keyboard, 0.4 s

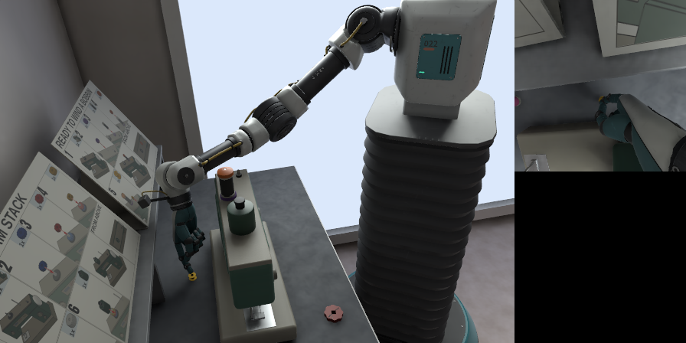R -200 734 779, 63 50 -60, -49 85 20, 0, tips 33 78 95, 28 110 121, 6 40 64, -10 37 59, -22 37 55. Base. Camera 813, -4 53 85, 100 8 0

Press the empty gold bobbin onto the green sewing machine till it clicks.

> f8 w1
